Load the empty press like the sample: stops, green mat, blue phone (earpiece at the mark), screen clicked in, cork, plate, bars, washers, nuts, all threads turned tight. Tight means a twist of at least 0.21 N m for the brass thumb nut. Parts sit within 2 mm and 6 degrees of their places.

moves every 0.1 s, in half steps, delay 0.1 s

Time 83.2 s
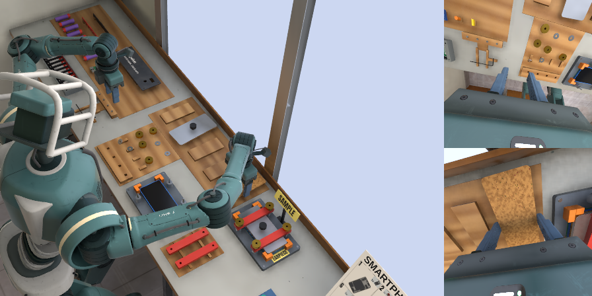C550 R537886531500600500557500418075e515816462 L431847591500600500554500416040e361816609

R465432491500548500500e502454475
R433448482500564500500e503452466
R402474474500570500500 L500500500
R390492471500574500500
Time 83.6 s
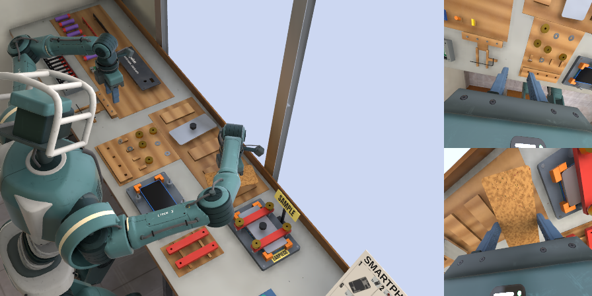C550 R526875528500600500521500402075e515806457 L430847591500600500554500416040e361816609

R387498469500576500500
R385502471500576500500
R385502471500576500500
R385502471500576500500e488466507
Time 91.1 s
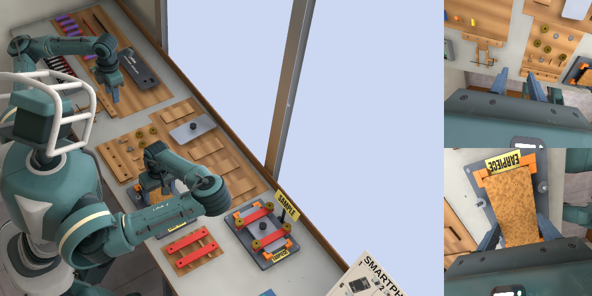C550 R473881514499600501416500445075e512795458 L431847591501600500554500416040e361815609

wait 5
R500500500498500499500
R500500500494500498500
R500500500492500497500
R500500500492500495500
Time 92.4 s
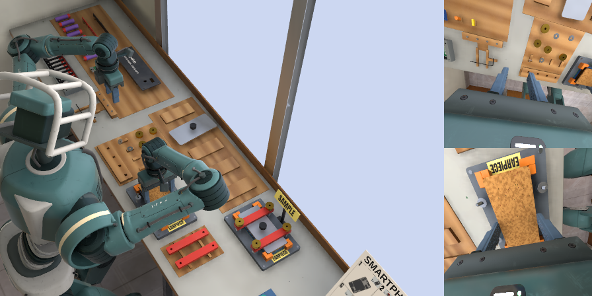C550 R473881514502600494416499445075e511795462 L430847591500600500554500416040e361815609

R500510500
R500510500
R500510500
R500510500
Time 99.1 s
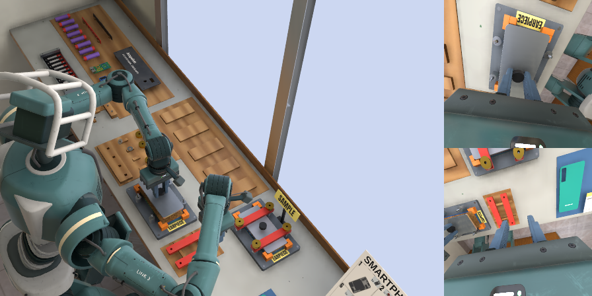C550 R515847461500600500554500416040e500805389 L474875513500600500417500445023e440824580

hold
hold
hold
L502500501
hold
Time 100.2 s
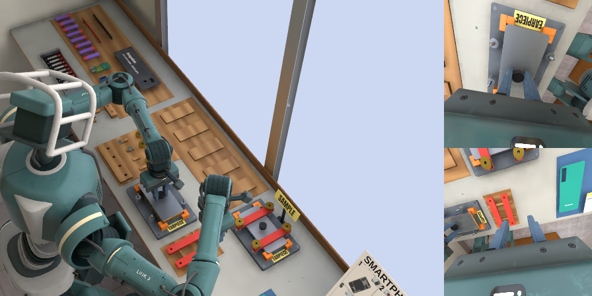C550 R515847461500600500554500416040e500805389 L474878513500600500416500446023e440826580

L500508500
L500508500
L500508500
L500506500
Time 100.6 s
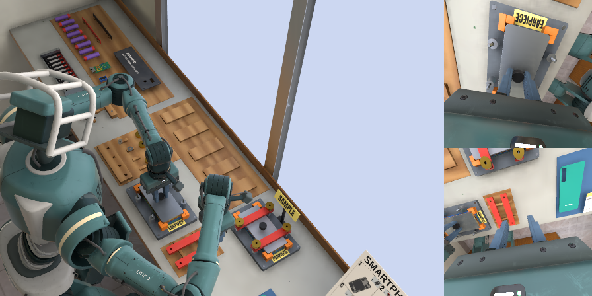C550 R515847461500600500554500416040e500805389 L474880513500600500416500446023e440827580

hold
hold
hold
L500500500500500500510
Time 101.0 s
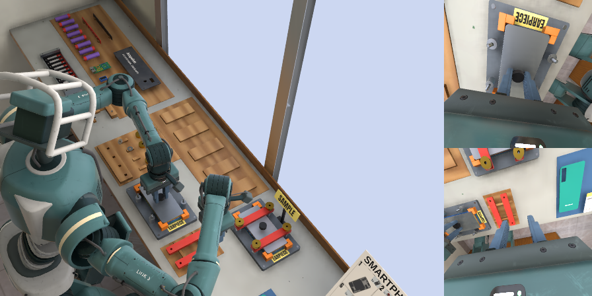C550 R515847461500600500554500416040e500805389 L474881513500600500416500446023e440827580

L500500500500500500508
hold
hold
L500498500
L500486500500498500500
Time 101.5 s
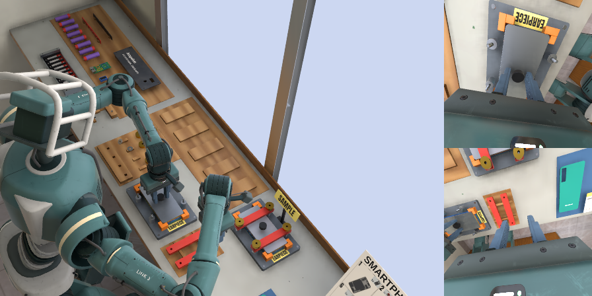C550 R515847461500600500554500416040e500805389 L474881513500600500416500446031e440827580

R500500500500500500493 L499470502500496500500
R494508506 L490450520500482500500
R486518515 L477434542500462500509
R470538528 L461438570500450500500
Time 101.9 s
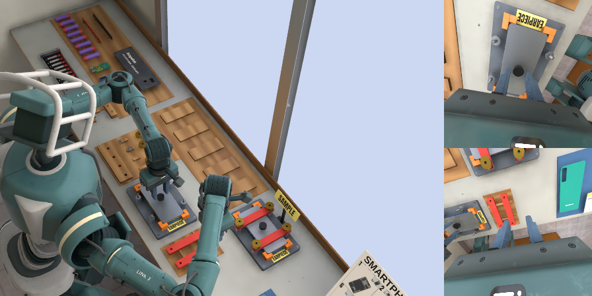C550 R514848461500600500554500416033e501805389 L473874515500600500420500440031e439824582

R455558543 L447456592500444500500
R446572553 L442466603499442502500
R442580555 L440470607499442502500
R451586547e532502554 L440472607502442501500
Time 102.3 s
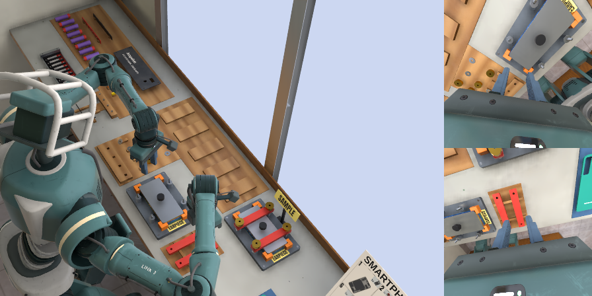C550 R505860470500600500554500416033e505805396 L463863534501600499451500413040e423819597

R464586534502498501500e526508548 L440472607502442501500
R480568520 L442472608501442503500
R493546507 L440472607499442502500
R500524500 L441472605500442500500
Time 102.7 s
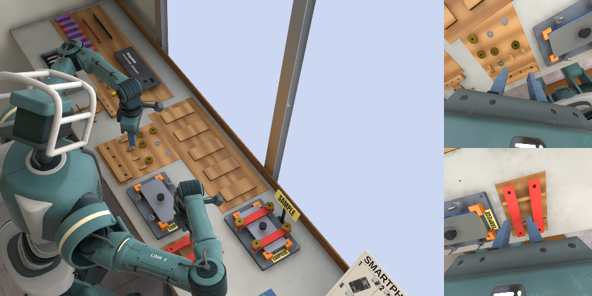C550 R497877478499600500555501417033e511807406 L450856557500600500493500400040e397817609

L441472605502442501500
L444472600501444503500
L450474591500450500500
L462480569500464500500
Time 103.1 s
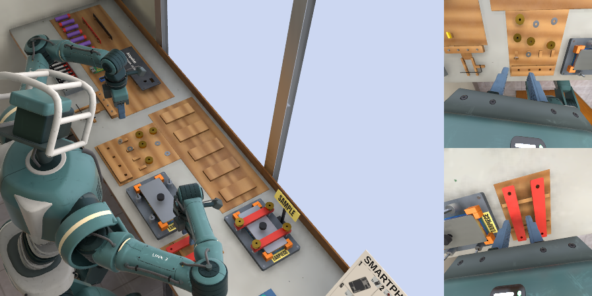C550 R497880478499600500555501417033e511808406 L437850580500600500537500407040e371816611

L475490541502478501500
L489496521502490501500
L497498508
hold
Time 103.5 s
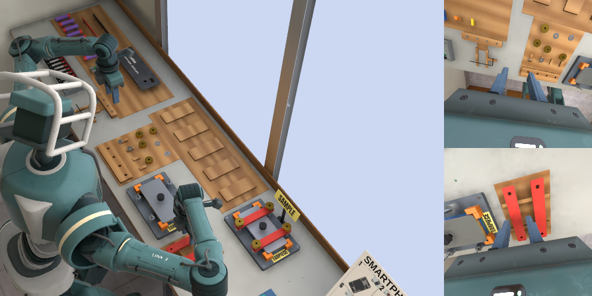C550 R497880478499600500555501417033e511808406 L431847591500600500554500416040e362816609

hold
hold
hold
R495512504
R492526505
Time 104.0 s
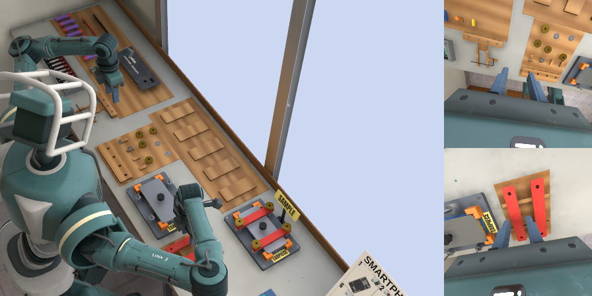C550 R497880478499600500555501417033e511808406 L431847591500600500554500416040e362816609

R493532503
R497530501
R500520500
R500508500
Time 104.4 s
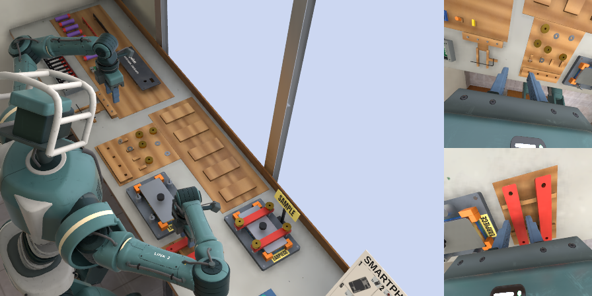C550 R495886478499600500555501417033e513810408 L431847591500600500554500416040e362816609

hold
hold
R500500500500500500488
hold
hold
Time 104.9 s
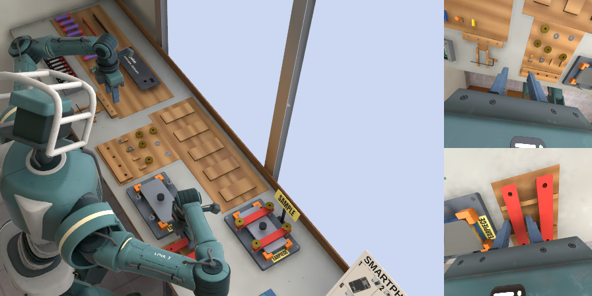C550 R495887478499600500555501417030e513811409 L431847591500600500554500416040e362816609

hold
R500500500500500500495
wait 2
R500486500
R498468503
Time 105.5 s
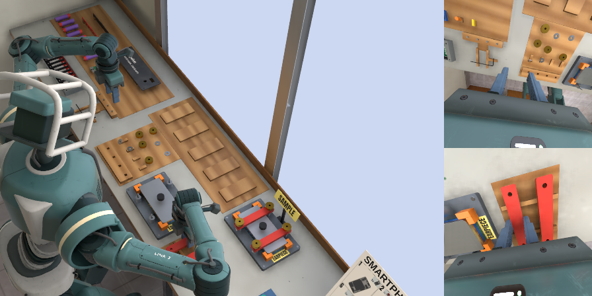C550 R495887478499600500555501416023e513811409 L431847591500600500554500416040e362816609

R490446515
R479432532e505460532
R462446561e516458575
R447472585e522468610 Le498494499
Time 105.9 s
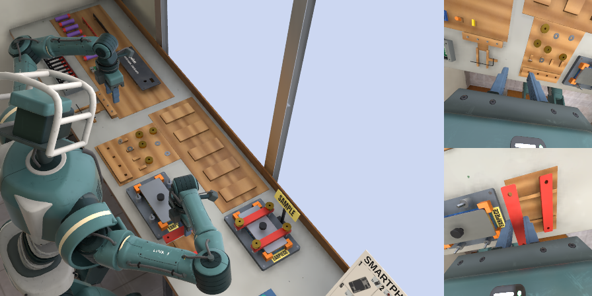C550 R492875483499600500555501416023e513805411 L431847591500600500554500416040e362816609

R444492590e518482619
R450500580e508488605
R466508552e502498570
R484514525e501502532
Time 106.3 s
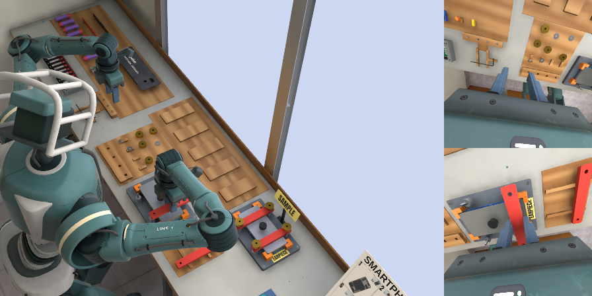C550 R481873501499600499555500417023e516800436 L431847591500600500554500416040e361815609

R495510508e502502508
hold
hold
hold
hold
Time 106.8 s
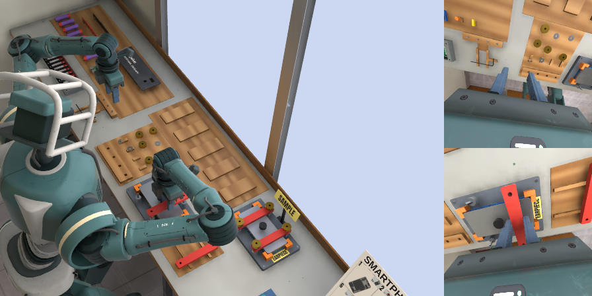C550 R480875503499600500555501416023e516801441 L431847591500600500554500416040e361815609

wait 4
R500502500
R499506502
R499508502499500502500
R500508500
R500510500
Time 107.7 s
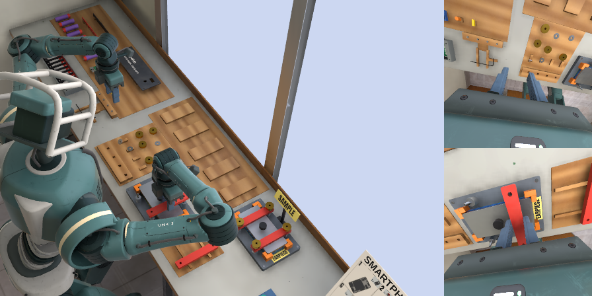C550 R480876503498600500555501416023e517801441 L431847591500600500554500416040e361815609

R500510500
R500510500
R500510500
R500508500
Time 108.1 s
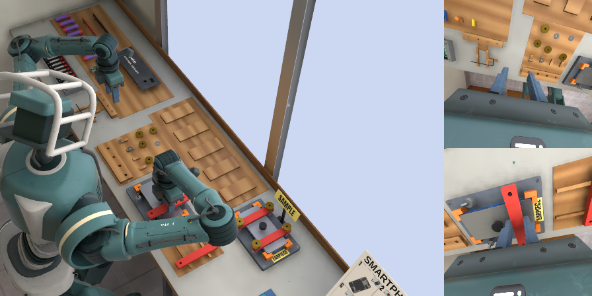C550 R480878503498600499555501416023e517803441 L431847591500600500554500416040e361815609

R500508500
R500510500
R500510500
R500506500
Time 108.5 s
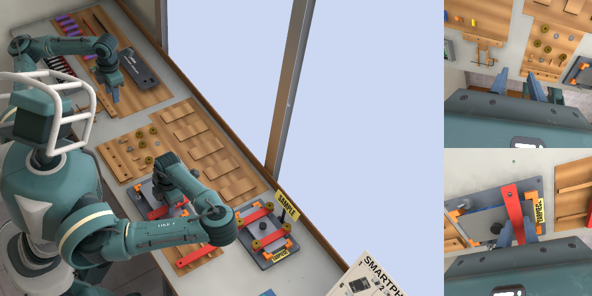C550 R480881503498600499555501416023e517804442 L431847591500600500554500416040e361815609

R500502500
hold
hold
R500502500500500500510
R500502500500500500508
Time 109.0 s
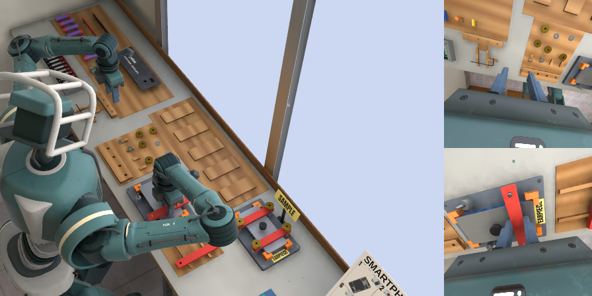C550 R480881503498600500555501416023e517804442 L431847591500600500554500416040e361815609

hold
hold
R500492500
R500480500
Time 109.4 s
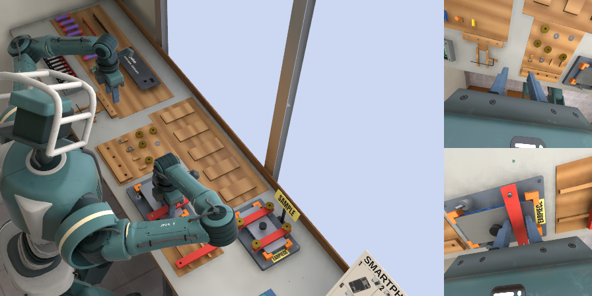C550 R480882503498600500555501416031e517804442 L431847591500600500554500416040e361815609

R510468485
R527464458
R545470431
R557486413e485504380
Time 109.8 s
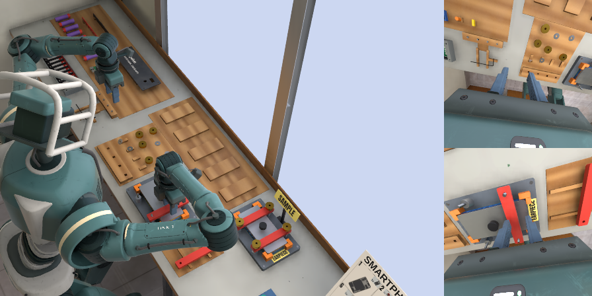C550 R483875499498600500555501416031e517802435 L431847591500600500554500416040e361815609

R562498405e474516371
R564500401e462522372
R560506408
R554518418
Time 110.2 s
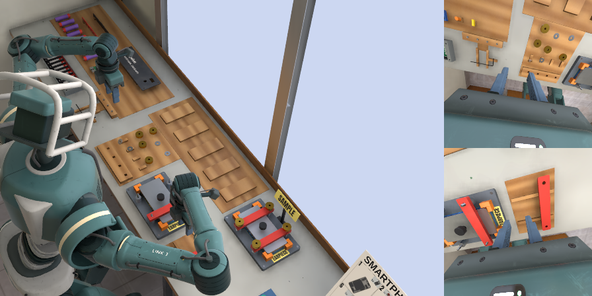C550 R496874479498600501555502416031e511805407 L431847591500600500554500416040e361815609

R539528440
R519532472
R506524494498500499500
hold
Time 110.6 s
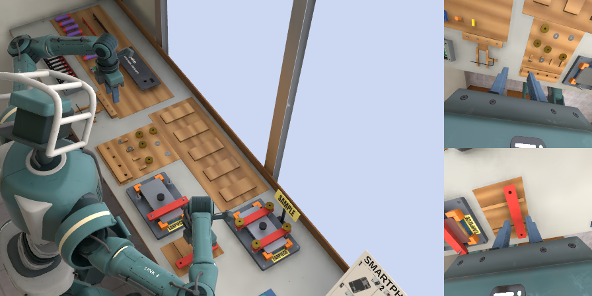C550 R504879466498600501555502417031e504811393 L431847591500600500554500416040e361815609

R500502500
hold
hold
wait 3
R495512504
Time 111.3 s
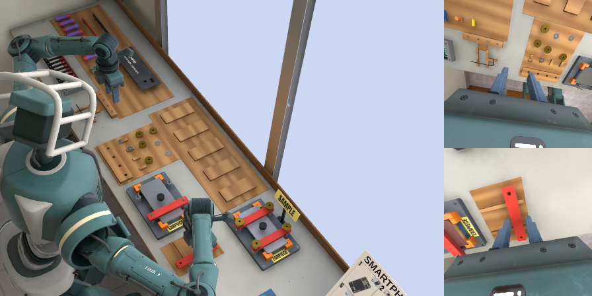C550 R504880466499600500555501417031e504811393 L431847591500600500554500416040e361815609

R491524506
R495530504
R499528502
R500520500
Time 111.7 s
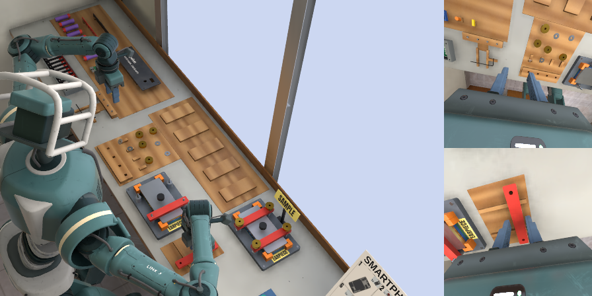C550 R503885467499600500555501417031e506812394 L431847591500600500554500416040e361815609

R500508500
R500502500
hold
R500500500500500500489
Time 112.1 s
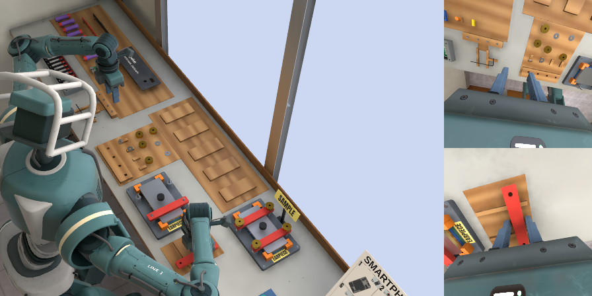C550 R503887467499600500555501417031e506813395 L431847591500600500554500416040e361815609

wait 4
R500500500500500500496
hold
hold
R500488500
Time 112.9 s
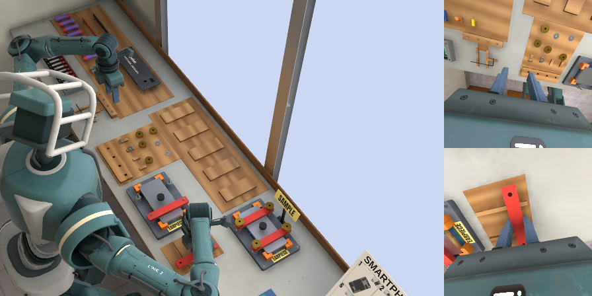C550 R503887467499600500555501417023e506813395 L431847591500600500554500416040e361815609

R499470502
R491446513
R480432530e511466527
R463446557e528458559
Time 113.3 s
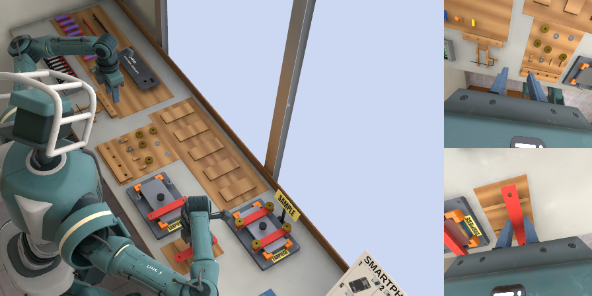C550 R502879469499600500555501416023e506811395 L431847591500600500554500416040e361815609

R448470583e542460597
R440490595e542466618
R438498595e533472622
R437500597503500499500e521482628
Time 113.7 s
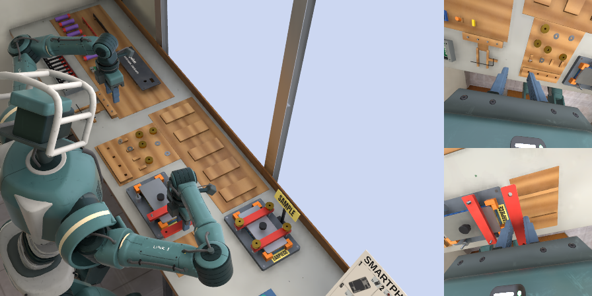C550 R490873487499600499555500417023e514803415 L431847591500600500554500416040e362815609

R437500597e510486628
R437500597e499490626
R439500597e489496619
R442502589e482500608
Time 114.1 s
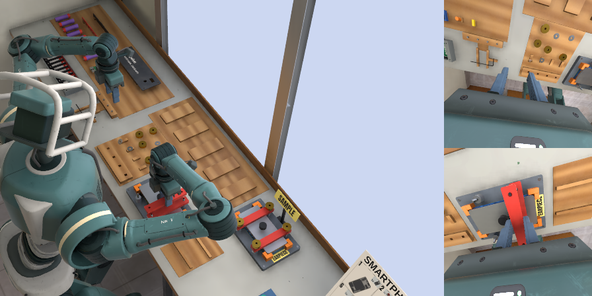C550 R477873508499600499555500417023e516799444 L431847591500600500554500416040e362815609

R451502575502500501500e478502588
R468508549e483502556
R486514525502500501500
R496510509
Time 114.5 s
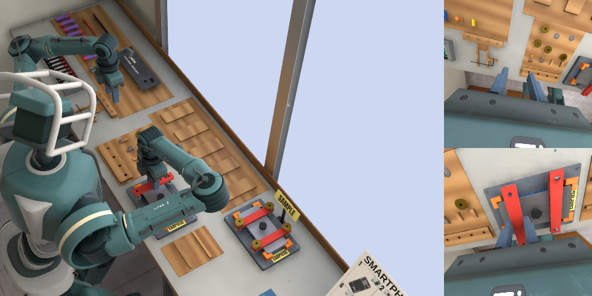C550 R468874521499600499555500416023e511799463 L430847591500600500554500416040e362816609

hold
hold
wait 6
R503500499
R504500501
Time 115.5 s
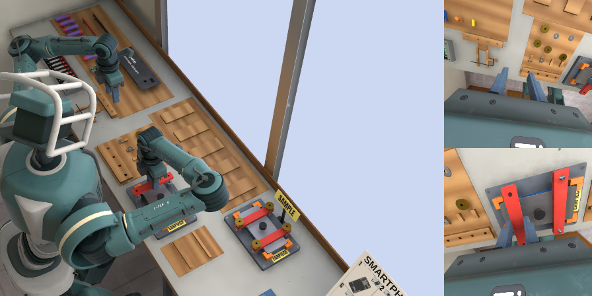C550 R468875522499600500555501417023e511800465 L431847591500600500554500416040e362816609

R504502501
hold
R500504500
R500508500
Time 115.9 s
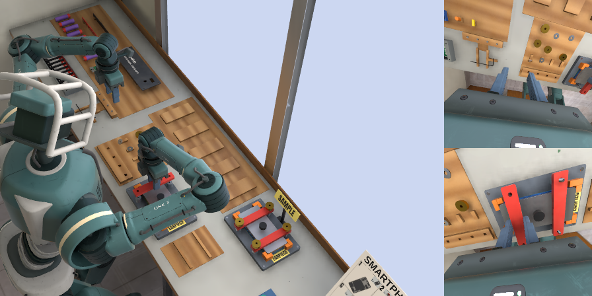C550 R468876522499600500555501417023e511800464 L431847591500600500554500416040e362816609

R500510500
R500510500
R500510500
R500510500
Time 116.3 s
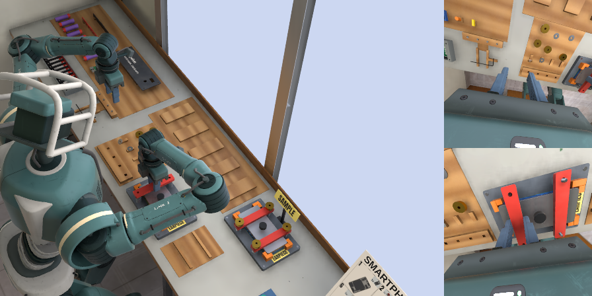C550 R468878522499600500555501416023e511801465 L431847591500600500554500416040e362816609

R500510500
R500510500
R500510500
R500510500
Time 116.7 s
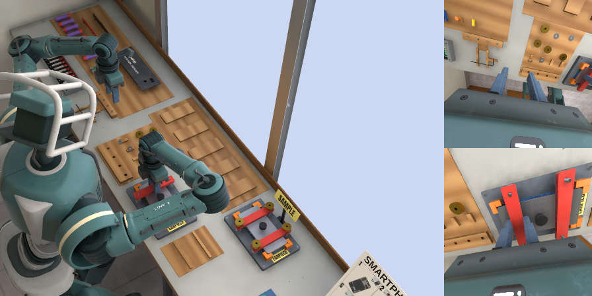C550 R468880522499600500555501416023e512803465 L431847591500600500554500416040e362816609

R500512500
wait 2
R498508499
R498504499
hold
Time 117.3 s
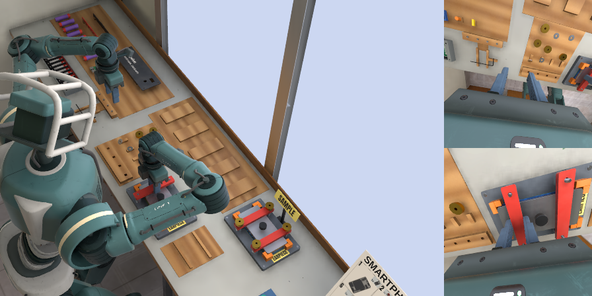C550 R468880522499600500555501417023e512803465 L431847591500600500554500416040e362816609

R497504498
hold
R498506499
R500506500
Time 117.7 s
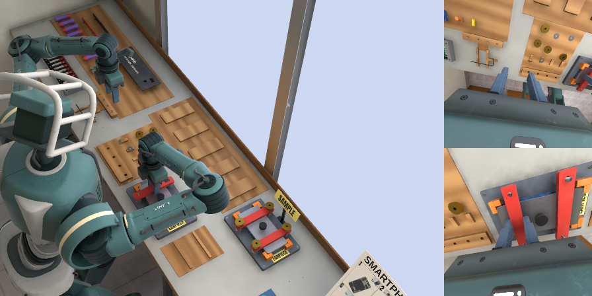C550 R468881522499600500555501416023e512803465 L431847591500600500554500416040e362816609

hold
R499502502
hold
hold
R500502500
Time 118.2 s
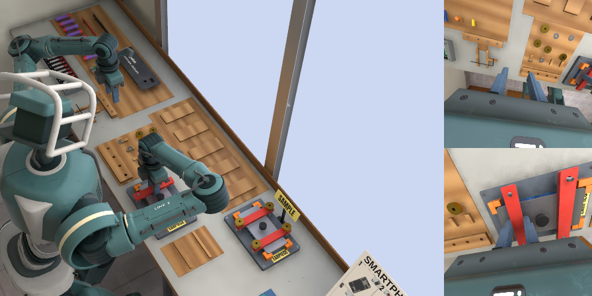C550 R468881522499600500555501416023e512803466 L431847591500600500554500416040e362816609

R500500500
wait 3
R500500500500500500510
R500500500500500500508
hold
hold
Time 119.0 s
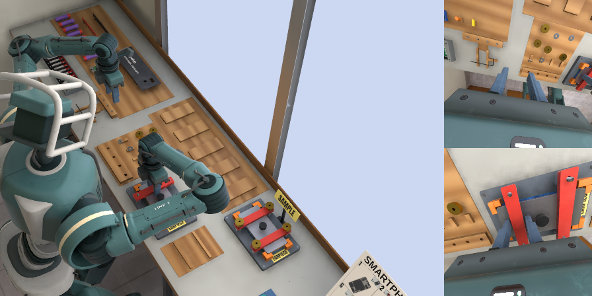C550 R468881522499600500555501416031e512804466 L431847591500600500554500416040e362816609

L500500500500500500489
R500490500 L508506495
R500476500 L521512490
R509456489 L541524477
R519436474500500500509 L562536467
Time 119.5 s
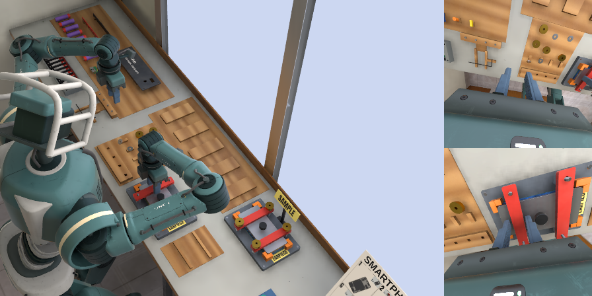C550 R468879522499600500555501416031e512802465 L433848590500600500554500416029e364816609

R536434452 L579544459
R555446431 L586550453
R565460418e513486384 L589552451500498500500
R567466412e504492381 L589552451
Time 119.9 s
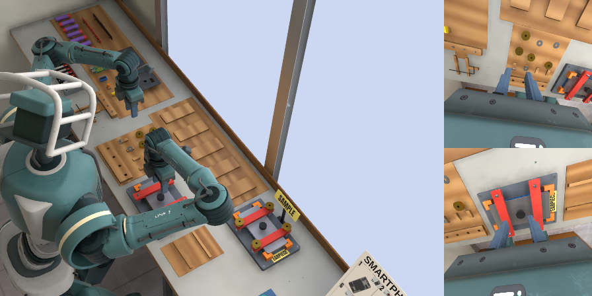C550 R476866512499600500555501416040e514797449 L449858581500600500554500416029e382818611

R567470412498500499500e497502381 L588554453
R568470413e487510384 L586556456
R568470413e479514386 L572564463
R567470412 L554570473
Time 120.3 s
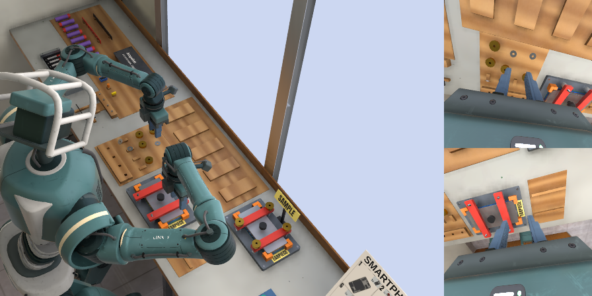C550 R491858493499600501555501417040e514797422 L468870571499600500555501416029e403823607

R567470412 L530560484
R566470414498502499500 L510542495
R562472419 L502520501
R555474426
